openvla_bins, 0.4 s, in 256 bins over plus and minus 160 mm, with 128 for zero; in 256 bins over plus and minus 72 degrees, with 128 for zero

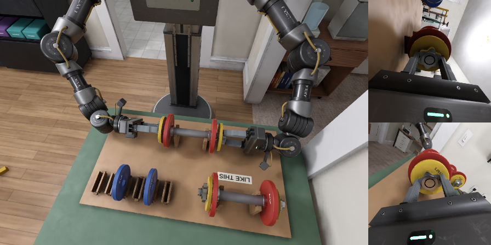R -99 22 699, 99 11 -9, -10 13 -99, 50. L 147 53 676, -99 -12 8, 0 -57 -82, 50. Camera 1500, -1 -56 -83

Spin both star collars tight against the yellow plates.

128 128 128 207 137 121 88 127 128 128 49 119 135 88
